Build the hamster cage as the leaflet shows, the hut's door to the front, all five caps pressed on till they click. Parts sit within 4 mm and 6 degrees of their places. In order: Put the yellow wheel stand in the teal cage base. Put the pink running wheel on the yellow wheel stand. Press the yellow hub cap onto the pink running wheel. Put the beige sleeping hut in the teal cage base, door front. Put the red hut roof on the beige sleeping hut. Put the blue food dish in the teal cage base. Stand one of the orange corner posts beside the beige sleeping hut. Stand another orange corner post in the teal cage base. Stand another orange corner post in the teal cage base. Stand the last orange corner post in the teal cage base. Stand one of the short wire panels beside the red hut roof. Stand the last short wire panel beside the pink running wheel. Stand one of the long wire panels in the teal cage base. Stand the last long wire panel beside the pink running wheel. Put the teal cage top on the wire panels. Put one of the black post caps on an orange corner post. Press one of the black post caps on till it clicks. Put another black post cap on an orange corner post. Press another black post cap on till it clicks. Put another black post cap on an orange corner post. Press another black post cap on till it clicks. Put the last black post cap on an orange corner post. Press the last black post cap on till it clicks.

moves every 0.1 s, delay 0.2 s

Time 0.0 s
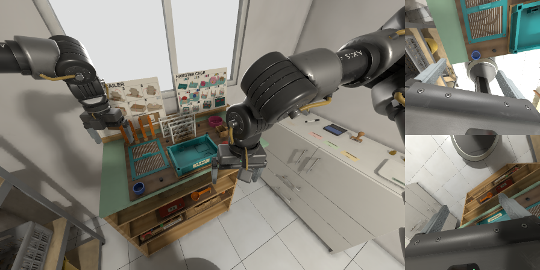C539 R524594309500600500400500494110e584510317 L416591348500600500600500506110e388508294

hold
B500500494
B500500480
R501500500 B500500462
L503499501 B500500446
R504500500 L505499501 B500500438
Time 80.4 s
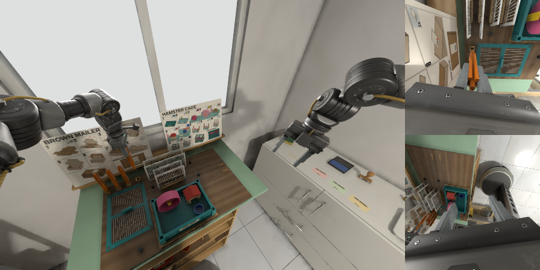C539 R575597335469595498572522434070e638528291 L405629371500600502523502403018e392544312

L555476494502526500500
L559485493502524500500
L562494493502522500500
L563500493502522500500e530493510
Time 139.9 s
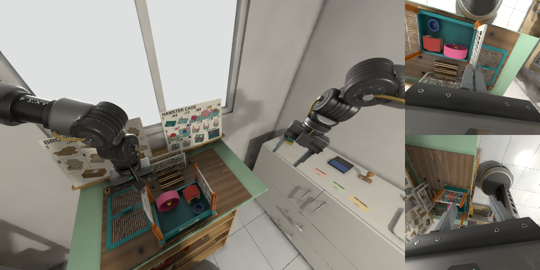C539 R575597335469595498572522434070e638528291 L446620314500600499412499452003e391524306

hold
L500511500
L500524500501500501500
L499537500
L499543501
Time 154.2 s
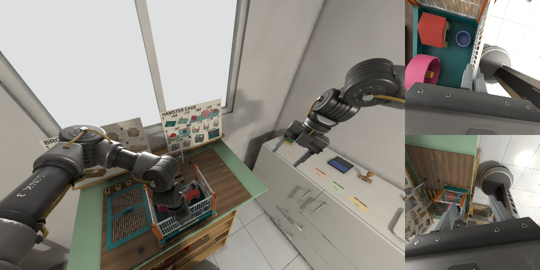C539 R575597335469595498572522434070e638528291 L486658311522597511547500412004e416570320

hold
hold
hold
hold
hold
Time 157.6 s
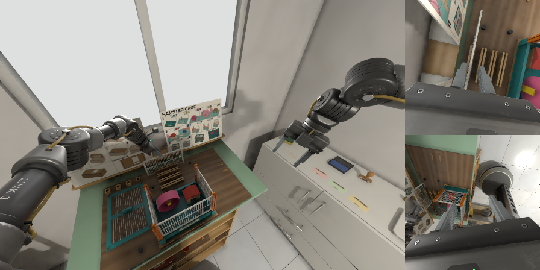C539 R575597335469595498572522434070e638528291 L437654393540589521546500411026e405569318

L507516504
L511524505
L512526506
L511522505500500499500
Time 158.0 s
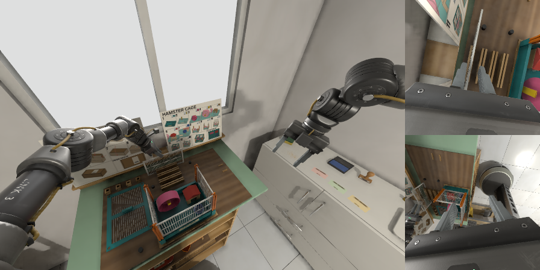C539 R575597335469595498572522434070e638528291 L438657393540589521547500412026e408572318

L507516503
hold
hold
L499500500
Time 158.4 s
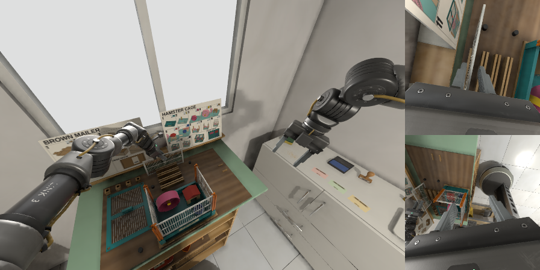C539 R574597335469595498572522434070e638528291 L442665395541589521546499411026e419579319

L500500500500500500474
hold
hold
L500500500
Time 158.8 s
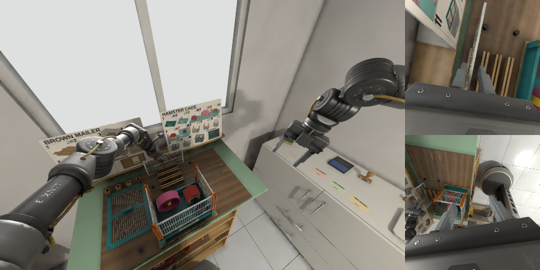C539 R575597335469595498572522434070e638528291 L442666395541589521547500412026e420580319

hold
hold
hold
hold
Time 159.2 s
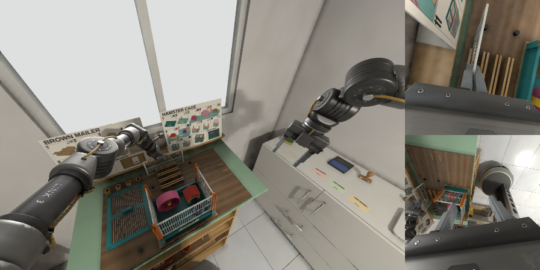C539 R575597335469595498572522434070e638528291 L442666395541589521547500411004e420580319

L500491500
L500481499
L502465495
L506456488500500501500
L513452474499500501500e451460491
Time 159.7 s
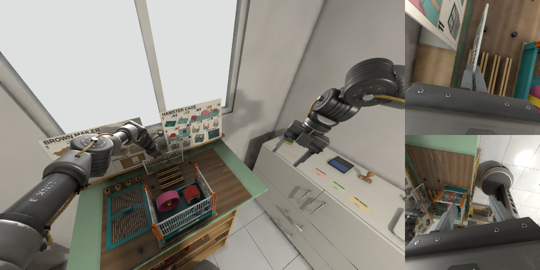C539 R575597335469595498572522434070e638528290 L442662395540589521547500412004e418578319

L518454462e451463488
L522456454499500501500e456466485
L524457453498500501500e468472486
L525459453498500502500e478476489
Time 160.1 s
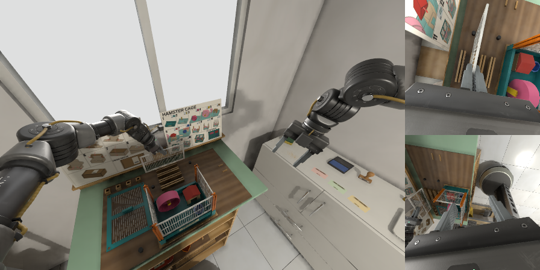C539 R575598335469595498572522434070e638529291 L447645385539590521547501412004e400564316

L525458453e483474490
L524459453498500502500e490474493
L523460454e493475494
L521464459498500501500e500477497
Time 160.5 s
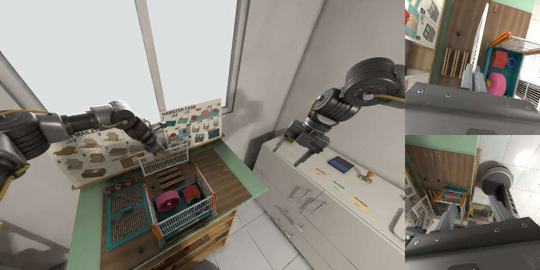C539 R575597335469595498572522434070e638528291 L456628367536591521548501412004e389553311

L518470465498500501500
L513478474
L509486483
L504494492
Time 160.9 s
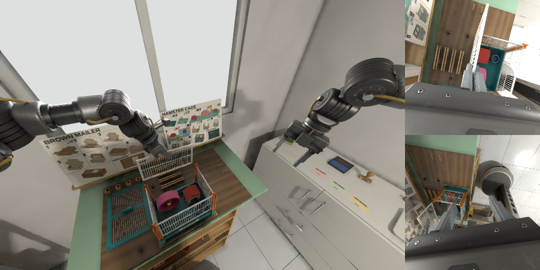C539 R575597335469595498572522434070e638528291 L464615353535592519548501412004e387544309

hold
hold
hold
hold
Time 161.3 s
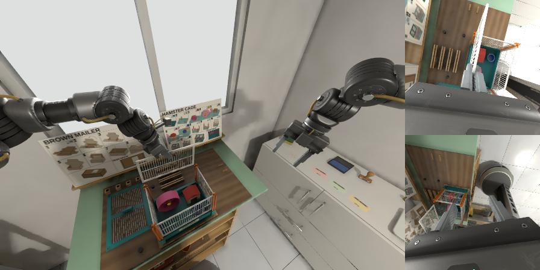C539 R575597335469595498572522434070e638528291 L466613350534592519548500412004e388542309

L501504500
L501508500500500501500
L502509500
L503506501
L504503502
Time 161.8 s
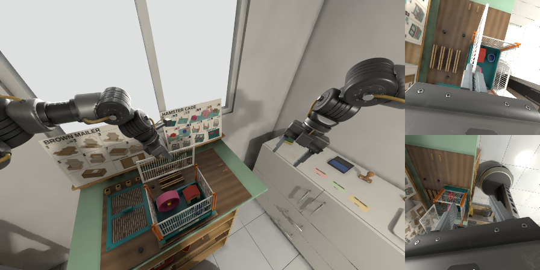C539 R575597335469595498572522434070e638528291 L466614350534592518548500412004e388543309

L504502502
L502503500501500498500
L498505499502500496500
L495505498502500496500
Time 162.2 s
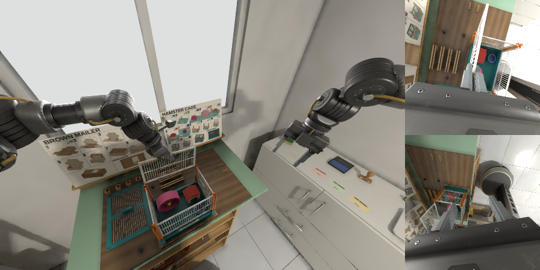C539 R575597335469595498572522434070e638528291 L467616350534592518548500412004e390544310

L494505497502500496500
L495505497502500497500
L497506497501500498500
L498506498
